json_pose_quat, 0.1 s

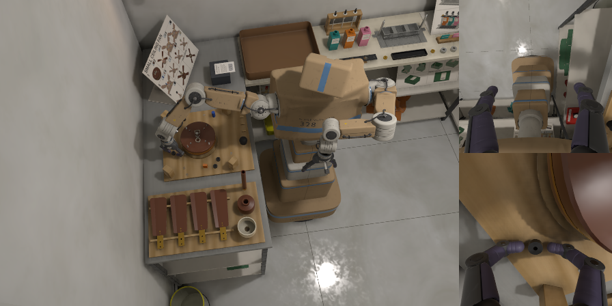R 32 -741 13, 0 0 -100, 50 86 1, 34, tips 0 -25 130, 0 25 131. L 281 -39 152, 0 0 -100, 0 -100 0, 126, tips 0 75 146, 0 -74 147. Base. Camera 969 -436 1754, -46 -1 -89, 11 99 -7
{"right": {"position": [0.032, -0.741, 0.013], "rotation": [0.002, 0.261, 0.965, 0.002], "gripper": 0.034, "thumb": [0.000, -0.025, 0.130], "index": [0.000, 0.025, 0.131]}, "left": {"position": [0.281, -0.039, 0.152], "rotation": [0.000, -1.000, 0.000, 0.001], "gripper": 0.126, "thumb": [0.000, 0.075, 0.146], "index": [0.000, -0.074, 0.147]}, "base": [0.000, 0.000, 0.000]}

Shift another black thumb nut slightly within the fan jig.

{"right": {"position": [0.032, -0.741, 0.012], "gripper": 0.027, "thumb": [0.000, -0.020, 0.130], "index": [0.000, 0.020, 0.131]}, "left": {"rotation": [0.001, -1.000, 0.000, 0.001]}}
